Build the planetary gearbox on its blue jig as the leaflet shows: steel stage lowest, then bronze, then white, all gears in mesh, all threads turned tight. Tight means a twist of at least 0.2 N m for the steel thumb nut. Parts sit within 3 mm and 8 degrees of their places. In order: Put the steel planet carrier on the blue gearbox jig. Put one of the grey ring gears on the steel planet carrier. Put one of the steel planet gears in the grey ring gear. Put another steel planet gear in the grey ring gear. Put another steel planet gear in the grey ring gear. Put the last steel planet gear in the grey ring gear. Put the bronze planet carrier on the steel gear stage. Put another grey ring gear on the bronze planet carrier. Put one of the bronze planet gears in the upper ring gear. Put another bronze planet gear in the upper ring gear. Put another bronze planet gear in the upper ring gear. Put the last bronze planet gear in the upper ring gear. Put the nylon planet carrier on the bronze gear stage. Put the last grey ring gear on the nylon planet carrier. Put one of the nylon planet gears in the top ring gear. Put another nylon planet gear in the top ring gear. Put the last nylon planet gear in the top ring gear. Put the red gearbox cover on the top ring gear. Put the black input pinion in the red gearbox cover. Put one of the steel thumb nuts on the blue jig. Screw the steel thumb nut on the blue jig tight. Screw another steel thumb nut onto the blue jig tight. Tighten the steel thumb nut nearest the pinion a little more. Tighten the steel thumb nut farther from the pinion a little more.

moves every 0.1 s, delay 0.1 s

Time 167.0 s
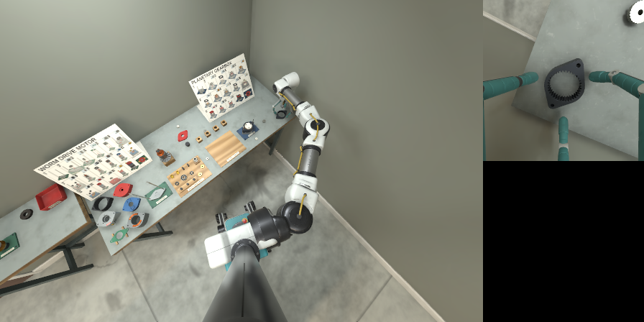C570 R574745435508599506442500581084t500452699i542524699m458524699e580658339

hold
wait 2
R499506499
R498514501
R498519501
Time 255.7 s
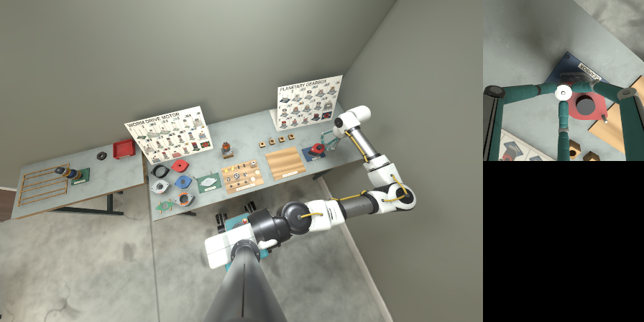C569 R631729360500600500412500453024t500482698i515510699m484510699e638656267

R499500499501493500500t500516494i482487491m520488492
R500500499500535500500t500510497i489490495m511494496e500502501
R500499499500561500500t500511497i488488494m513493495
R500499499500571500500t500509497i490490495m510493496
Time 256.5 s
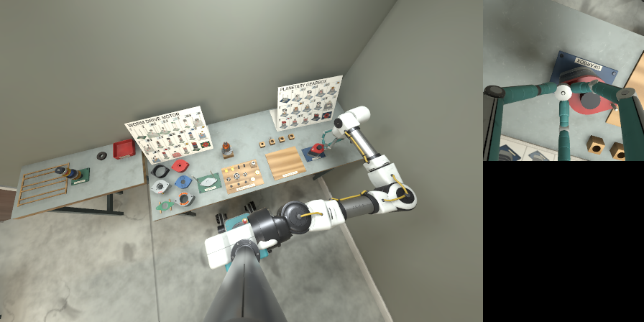C569 R631730360500600500400500502020t500482698i514510699m487509698e638655267

R500499498500576500500t500514496i484487493m514490494
R499499498500576500500t500515496i483486493m515489494e500502502
R499499498500575501500
R499499498500575501500
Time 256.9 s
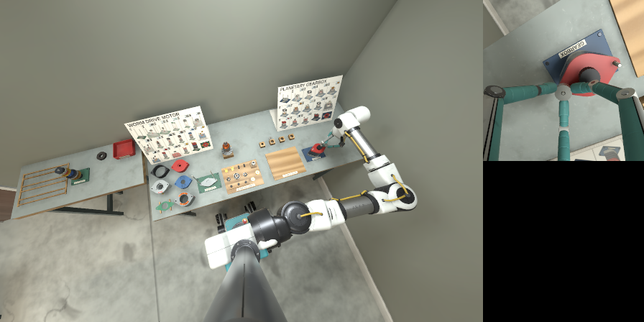C569 R631730360500600500434500575020t500483698i513510699m487508698e638655267

R499499497500575501500
R499499498500575500500
R498499498500576500500e500502502
R498499498500576500500
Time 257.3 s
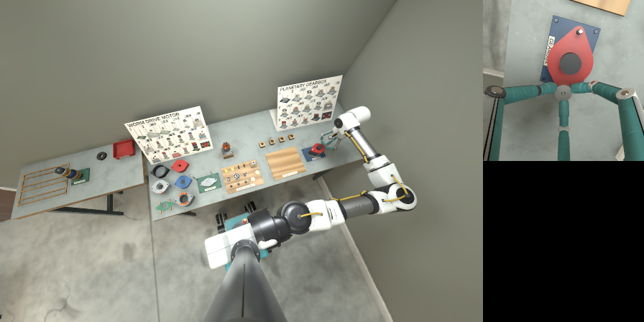C569 R631730360500600500509500600020t500483698i513510699m487508698e638655267

R498499498500576501500
R498499498500575501500
R498499499500575500500t500514495i483485492m514488494e500502502
R498499499500575500500
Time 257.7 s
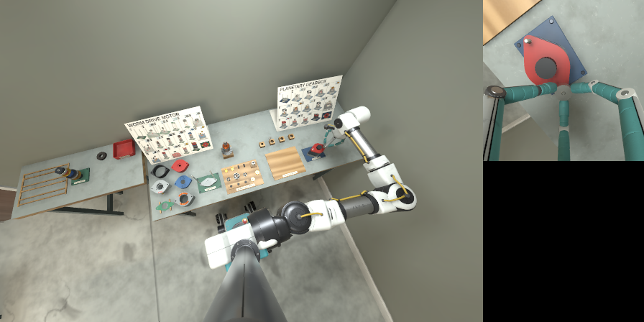C569 R631730360500600500573500568020t500483698i514510699m487508698e638656267

R498499499500575500500
R498499499500563500500
R498499499500541500500
R498499499500521500500
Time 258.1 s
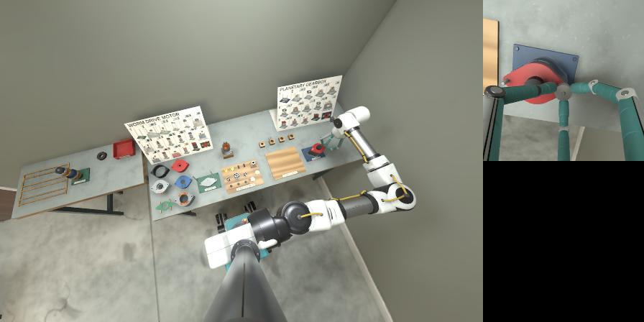C569 R631730360500600500600500494020t500483698i514510699m487508698e638656267

Ri484484492m514488494
hold
hold
hold
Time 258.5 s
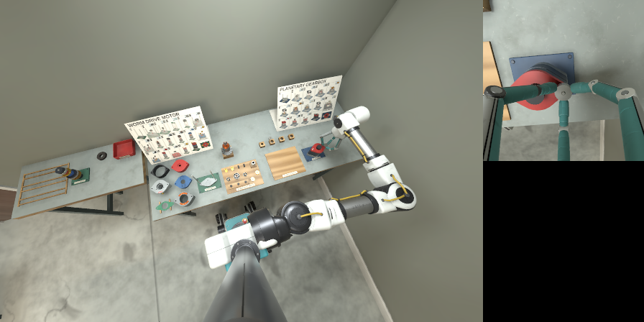C569 R631730360500600500594500467020t500483698i514510699m487508698e638656267

R499498499500476500500t500511497i488488495m510490496
R499497499500453500500t500504499i496496499m503497499e500503501
R499496499500434500500t500499500i501500500m500501500
R498496499500427500500m500502500
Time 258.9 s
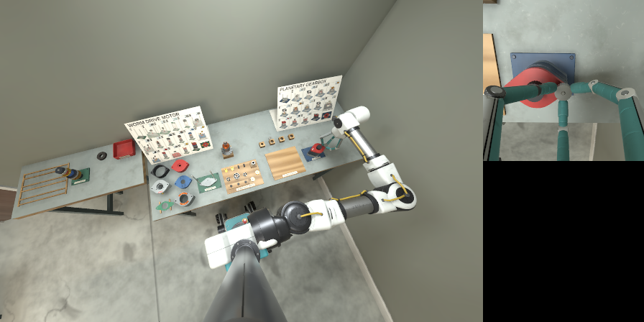C569 R631730360500600500599500485021t500483698i514510699m486507698e638656267

R499495499500425500500
R499496499500425500500
R499497499500425500500e500501502
R499498499500425500500m502499499
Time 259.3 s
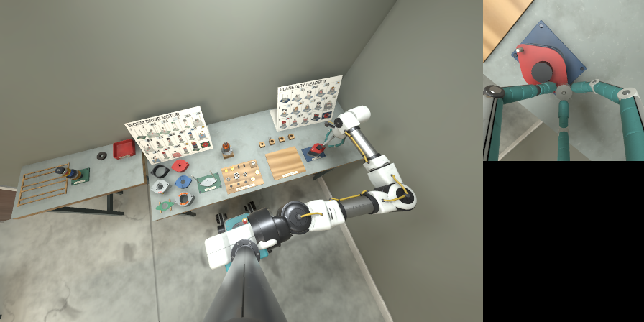C569 R631729360500600500585500552024t500482698i515511699m484509699e638656267

R499498499500424500500
R499498499500424500500m503499499
R499498499500424500500t500501500e500502501
R499499499500424500500
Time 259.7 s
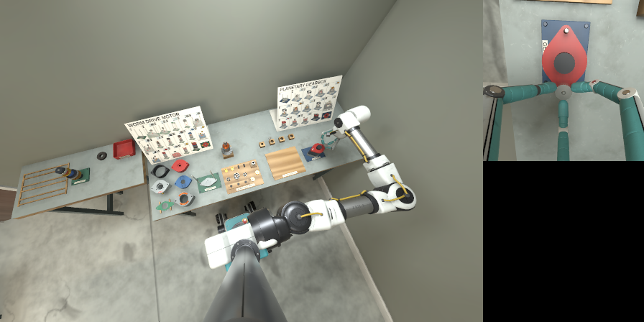C569 R631729360500600500510500600023t500482698i515511699m485508698e638656267

R499499498500424500500m503500499
R499499498500424500500
R499499498500425500500
R499499499500425500500t500501500e500502502
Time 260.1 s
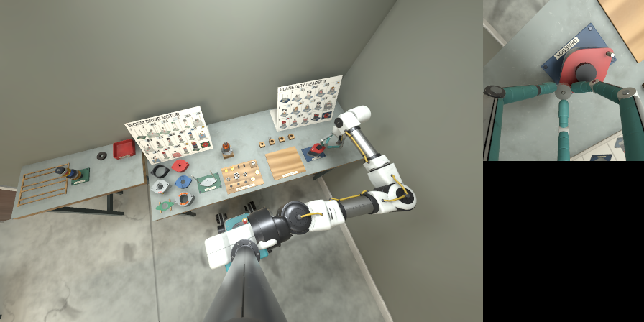C569 R631729360500600500433500574022t500482698i515510699m486509698e638656267

R499499499500425500500
R499500499500424500500m504500500
R499501498500424500500m504500500
R499501498500424500500t500500501i499498500m501500501e500501501
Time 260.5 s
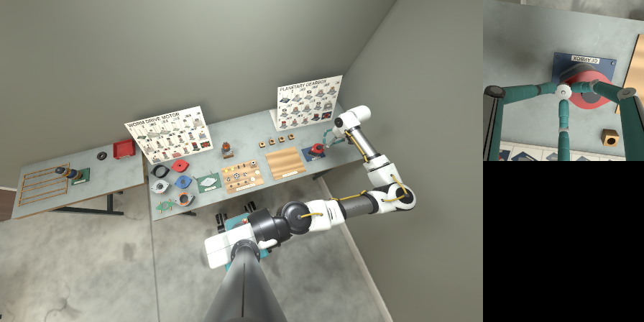C569 R631729360500600500400500502022t500482698i515510699m486509698e638656267

R499502498500424500500t500505499i492494497m507496498
R499502498501432500500t500507498i491493497m509495497
R499501499501470500500t500510497i490493497m512493496
R500501499501515500500t500510497i490492497m512493496
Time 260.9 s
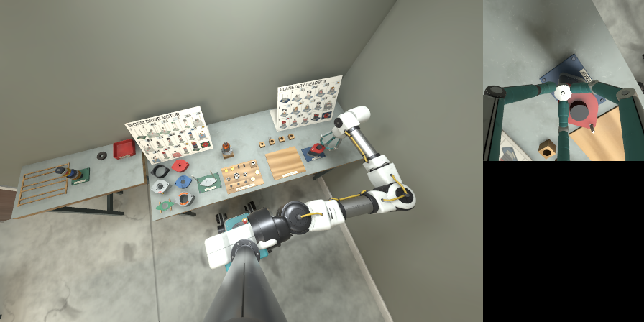C569 R631730360500600500430499429021t500482699i513510698m486508698e638656267

R500500499500550500500t500511497i488490496m513493496e500502501
R500500499500568500500t500512496i487490495m514491495
R500500499499574500500t500513496i484491494m514489494
R500500498499577500500t500514495i482492493m515487493
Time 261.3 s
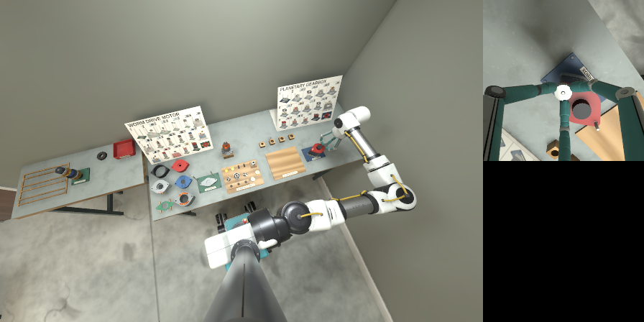C569 R631730360500600501413500451020t500483698i515508699m487510698e638656267

R500500498499577500500t500515496i480491493m516486493e500502501
R500500498500577500500
R499500498500577500500t500515495m518487492
R499500498500578500500
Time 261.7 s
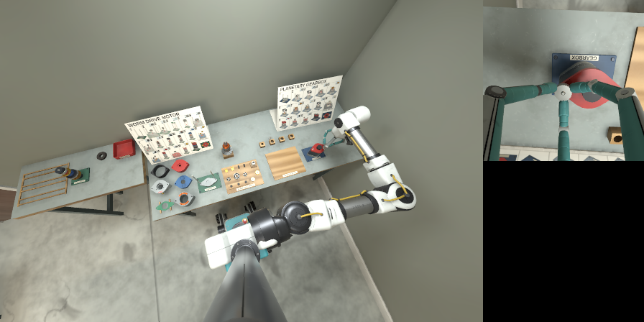C569 R631730360500600500405500530020t500483698i514509698m486508698e638656267

R499500498500578500500
R499500498500578500500e500501502
R499500498500577500500
R499500498500577500500
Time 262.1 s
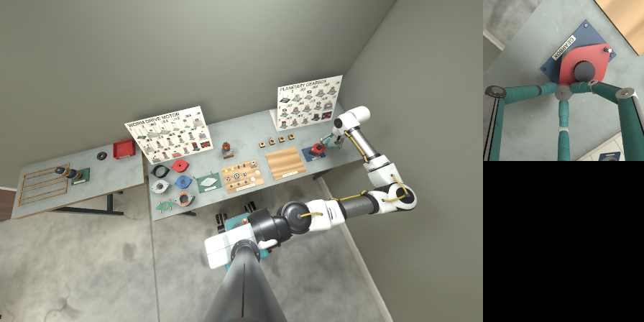C569 R631730360500600500449500586020t500483698i513509698m486509698e638655267

R499500498500577501500
R499500498500577501500e500502502
R499500498500577501500
R499500499500578500500
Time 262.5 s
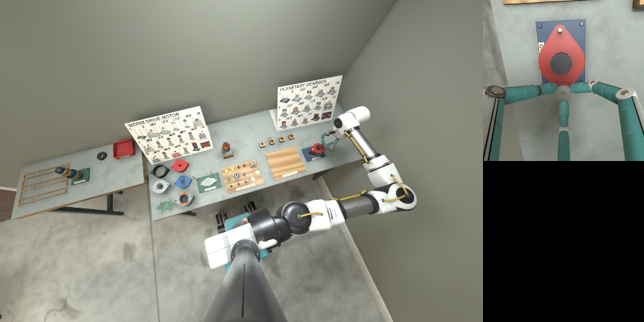C569 R631730360500600500539500592020t500484698i513509699m486509698e638656267

R499500499500578500500
R499500499500578500500t500514496i481490493m519486492e500502502
R499500499500577500500
R499500499500573500500
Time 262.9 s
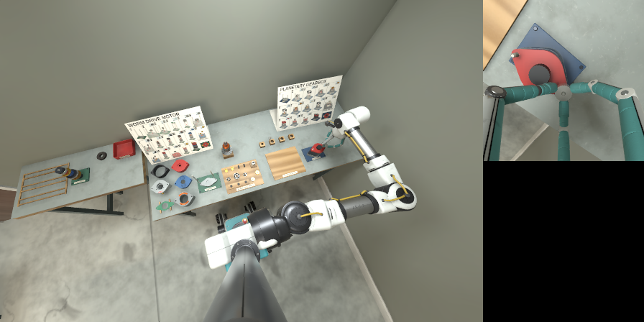C569 R631730360500600500590500543020t500484698i513509699m486509698e638656267

R499500499500554500500
R499500499500532500500
hold
hold
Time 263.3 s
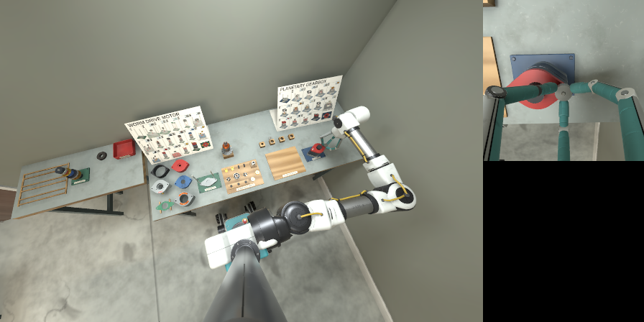C569 R631730360500600500597500474020t500483698i513509699m486509698e638656267

hold
hold
R499499499500478500500t500507498i490496497m510492496
R499498499500455500500t500501500i500500501m500500501
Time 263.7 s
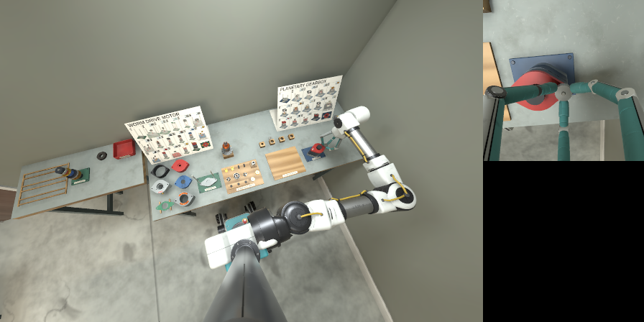C569 R631730360500600500594500467020t500483698i513509699m486509698e638656267

R499497499500436500500t500499500i501500500m499501500e500502501
R499497498500429500500t500499500i502499500
R499496498500426500500
R499496498500425500500
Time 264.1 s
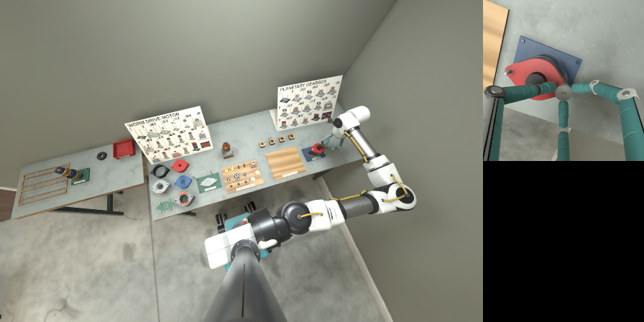C569 R631730360500600500598500522024t500482699i515511699m484509699e638656267

R499496499500425500500
R499497499500425500500e500502502
R499498499500425500500t500501500i499499499
R499498499500425500500
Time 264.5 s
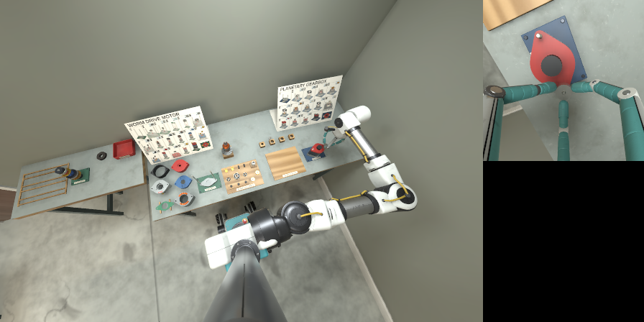C569 R631729360500600500551500586024t500482699i515511699m484510699e638655267

R499499499500424500500
R499499499500424500500e500502501
R499499499500424500500
R499498499500425500500
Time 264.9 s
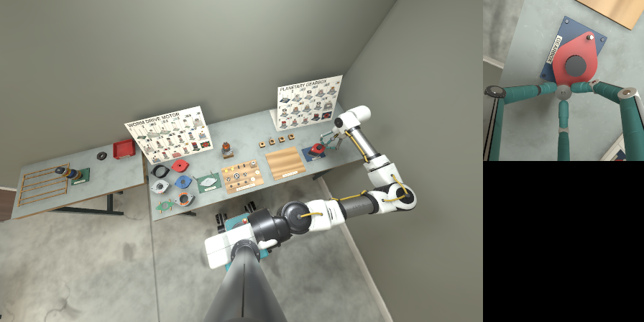C569 R631729360500600500481500598023t500482699i515510698m484509699e638656267

R499498499500425500500
R499498499500425500500
R499499499501425500500t500501499e500501501
R499499499501425500500
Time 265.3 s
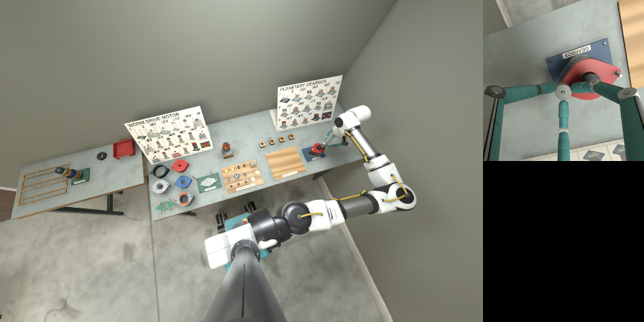C569 R631729360500600500410500544023t500482699i515510698m484510699e638656267

R499499498501425500500
R499500498500424500500
R499500498500424499500e500501502
R499501499500424499500t500497501i501499501m498501501
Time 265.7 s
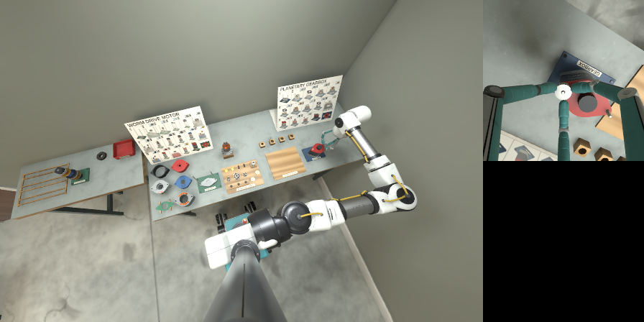C569 R631729360500600500406500465023t500482698i515510698m484509699e638655267

R499502499501425500500t500497501i499497501
R499502499500432500500t500497501
R500501498500470500500t500501500i498498499m503498499
R499500498500514500500t500508498i490494496m510495497e500502502
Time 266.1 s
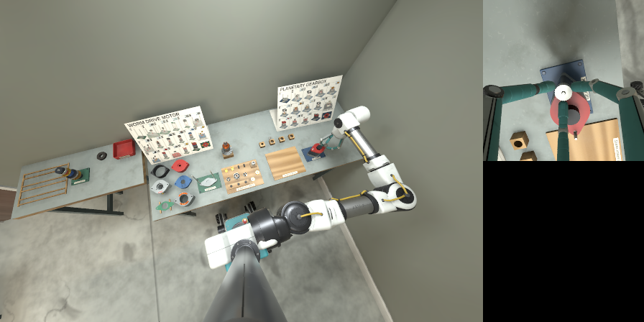C569 R631730360500600500453500412026t500479699i516510700m483509699e638656267

R499499499500550500500t500514496i483490493m517492494
R499498499500567500500t500514495i481489492m519490492
R500498499500572500500t500510497i483492494m514491495
R500498499500574500500m515491494e500502501
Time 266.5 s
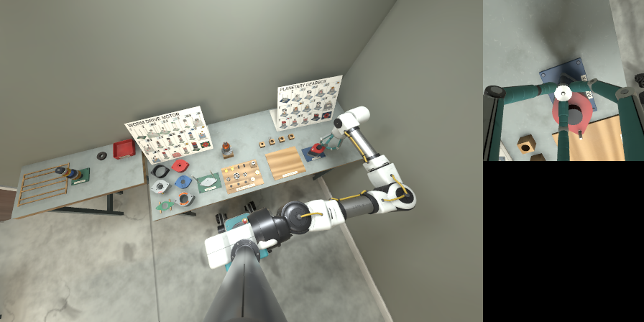C569 R631730360500600500444500417020t500483698i515508699m486508698e638656267

R500498498500575500500t500510497i482492493m515490494
R500498498500575500500
R499498498500575500500
R499498498500575500500e500501502
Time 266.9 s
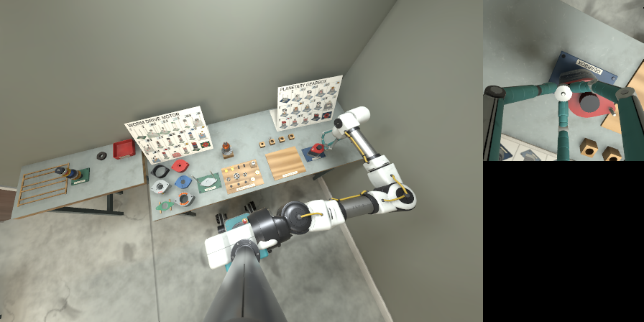C569 R631730360500600500400500493020t500483698i514508699m486508698e638656267

R499498498500575500500
R499498498500575500500t500511496i482490493m518490493
R499498498500575500500t500509497i484492494m516491494
R499498498500575500500t500511497i482491493m518490493e500501502
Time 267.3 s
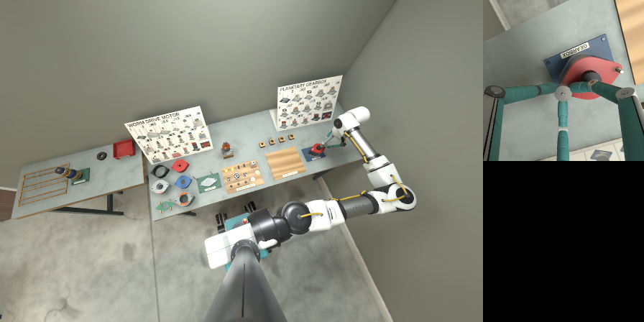C569 R631731360500600500426500568020t500483698i514508698m486507698e638656267

R499498498500575500500t500511496i481490492m519489492
R499498498500575500500
R499498498500575500500
R499498498500575501500e500502502
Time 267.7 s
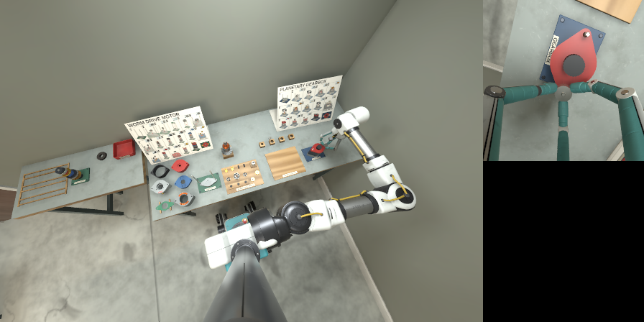C569 R631731360500600500499500600020t500484697i514509698m486508698e638656267

R499498498500575501500
R499498498500575501500
R499498499500575500500
R499498499500575500500e500502503
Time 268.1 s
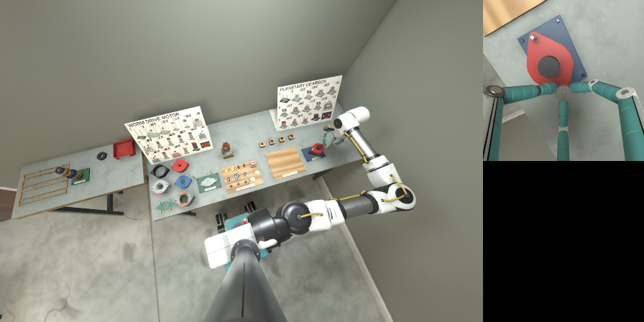C569 R631731360500600500572500569020t500483697i514509698m486508698e638656267

R498498499500575500500
R498498499500575500500
R498498499500575500500
R499498499500571500500
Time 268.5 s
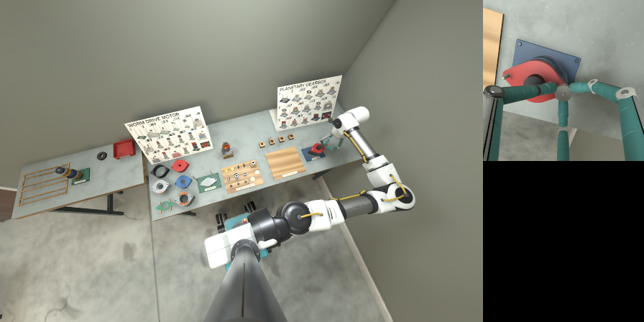C569 R631731360500600500600500494020t500483697i514508698m486508698e638657267

R499498499500552500500t500511497i480491492
hold
hold
R499498499501504500500
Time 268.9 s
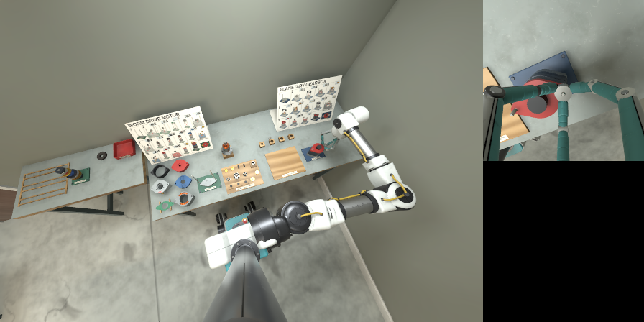C569 R631731360500600500577500437020t500483698i514509698m486507698e638656267

hold
hold
R499498499500500500500
R499497499500488500500t500505499i490495497m510495497e500504501
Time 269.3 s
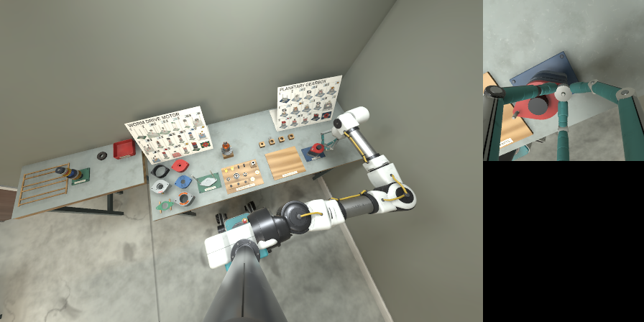C569 R631731360500600500575500434020t500483698i514509698m486507698e638656267

R499496499500466500500t500501500i500500501m500500501
R499495499500445500500t500499500i501500500m499501500
R499495498500432500500
R499496498500426500500e500502501
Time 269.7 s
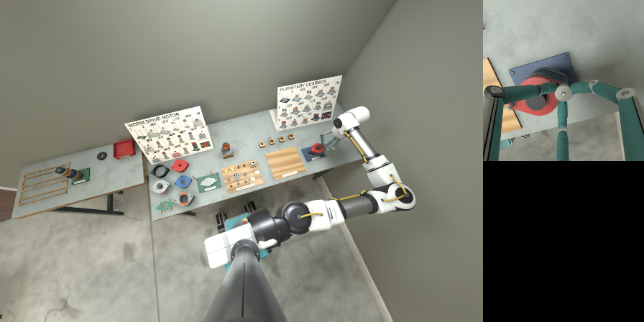C569 R631730360500600500590500457023t500482698i515510699m484508699e638656267

R499496498500425500500
R499497499500424500500m502499500
R499497499500424500500
R499498499500424500500t500501500i498498500
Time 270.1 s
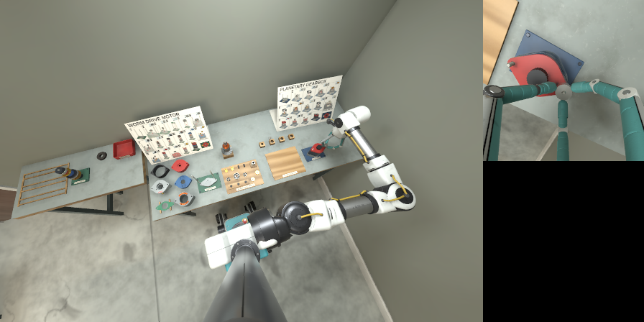C569 R631730360500600500597500526024t500482698i515511699m484508699e638656267

R499498499500424500500t500502499i498498499m502500499e500501501
R499499499500424500500t500502500
R499499499500424500500t500501500
R499499498500424500500
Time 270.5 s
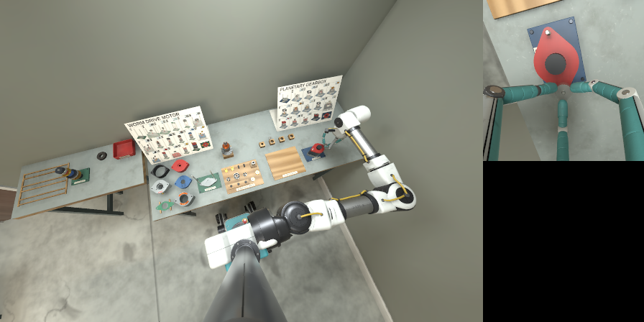C569 R631729360500600500537500593021t500483697i514509698m485507698e638656267

R499499498500424500500e500502501
R499499498500424500500
R499499499500424500500
R499499499500424500500m502501500
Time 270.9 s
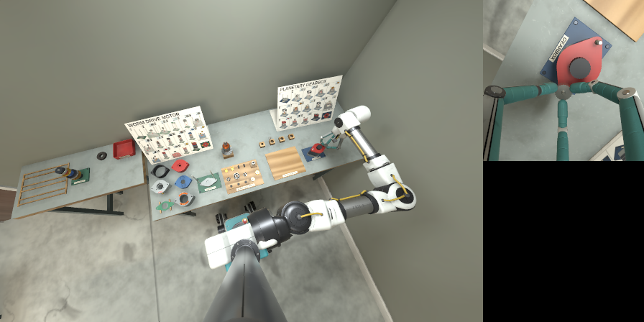C569 R631729360500600500457500590021t500483698i514509698m484507698e638656267

R499499499500424500500t500501500i500499500m503501500
R499499499501424500500e500501502
R499499499501424500500
R499499499501424500500i500499501
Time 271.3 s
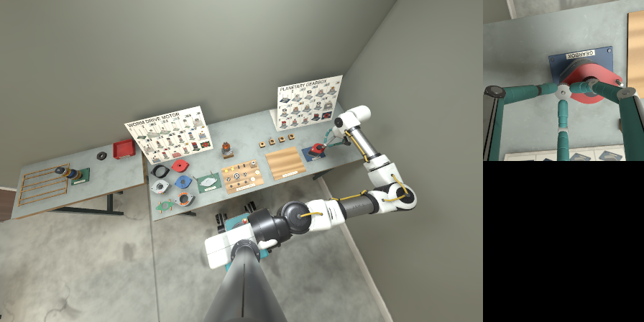C569 R631729360500600500404500529021t500483698i514509698m485508698e638655267

R499500498500424500500
R499501498500424500500e500502502
R499502499500424500500
R499502499500424500500t500502500i494496498m506498499
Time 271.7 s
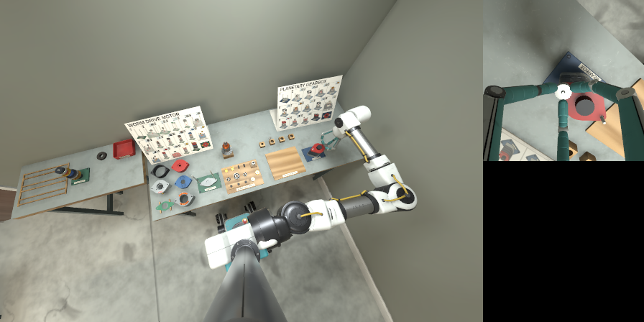C569 R631729360500600500414500449021t500483698i515509699m485508698e638655267

R499503499500424499500t500504499i492495497m507497498
hold
R499503499500491500500e500502501
R499503499500532500500
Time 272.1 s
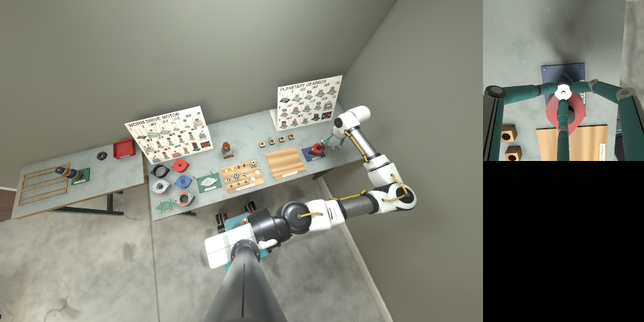C569 R631729360500600500475500403020t500483698i514509699m486508698e638655268

R500503499500558501500
R500503498500568500500i490496497m506495498
R500502498500572500500t500505499i488495497m506493498e500502501
R500502498500573500500t500506498i487495496m508492497
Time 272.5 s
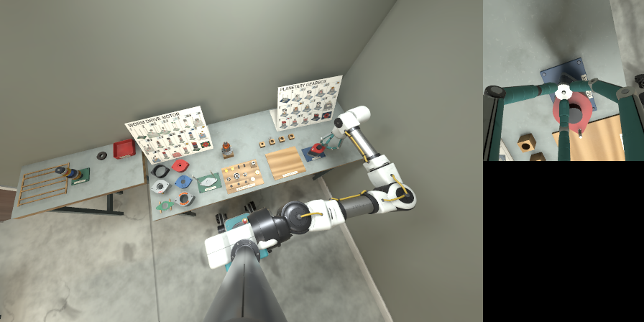C569 R631730360500600501437500422020t500483698i515508699m487509698e639656268

R500502498500574500500t500508498i486495496m510492497
R500503499499574501500t500509498i485494495m511492496
R500503499499574501500t500506499i488495496m509493497
R499503499499573501500t500503500i492497498m505496499e500502502
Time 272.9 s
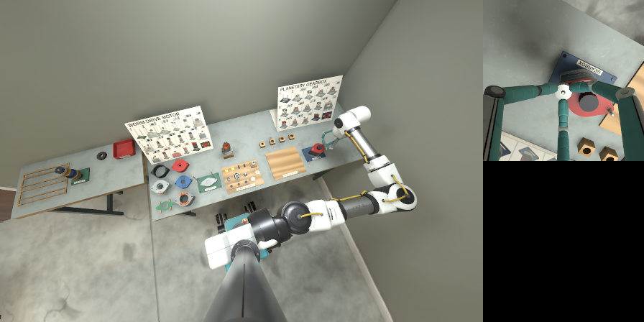C569 R632729360500600501401500489019t500484698i514508698m486507698e639655267

R499503498500573500500
R499503498500573500500
R500503498500574500500t500505499m507495498
R500503498499574501500t500506498i490496497m508494497e500501501
